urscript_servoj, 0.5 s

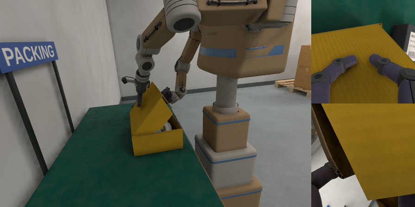R joints 21 27 -90 74 47 41 -159, 344 -35 185, 47 83 31, 53 1 -85, 37, tips 0 -33 146, 0 20 146. L joints 96 8 -118 84 -33 3 -104, 455 -10 191, 18 -47 -86, -11 -88 46, 18, tips 0 17 146, 0 -17 147. Torso joints 614. Base. Camera 465 801 475, -11 -93 -35, -99 14 -8
servoj([0.3661, 0.4781, -1.5726, 1.2898, 0.8122, 0.7216, -2.7787]) # right
rq_move(181) # right
set_thumb([0.000, -0.033, 0.146]) # right
set_index([0.000, 0.020, 0.146]) # right
servoj([1.6675, 0.1405, -2.0674, 1.4656, -0.5726, 0.0573, -1.8193]) # left
rq_move(219) # left
set_thumb([0.000, 0.017, 0.146]) # left
set_index([0.000, -0.017, 0.147]) # left
set_torso([0.614])
set_base([0.000, 0.000, 0.0000])

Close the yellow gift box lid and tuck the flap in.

servoj([0.3547, 0.4983, -1.5790, 1.3380, 0.7928, 0.6610, -2.7559]) # right
rq_move(207) # right
set_thumb([0.000, -0.027, 0.145]) # right
set_index([0.000, 0.021, 0.146]) # right
servoj([1.6666, 0.1572, -2.0630, 1.5147, -0.5776, 0.0074, -1.7873]) # left
rq_move(220) # left
set_base([0.000, 0.000, 0.0002])
